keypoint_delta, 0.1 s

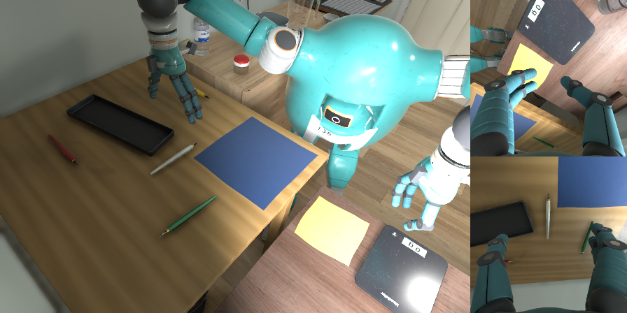R -123 448 581, 4 100 -6, 78 -7 -63, 126, tips 0 -75 146, 12 74 147, -12 74 147. L 379 504 331, 0 100 1, -11 1 -99, 37, tips 0 28 146, 12 -26 147, -12 -26 147. Base. Camera 622, 4 73 68, 100 -6 0

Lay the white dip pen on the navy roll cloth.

R494520494505499509496501498 L500500500500501504499501495t500499499i500500500m500500500 B500500500
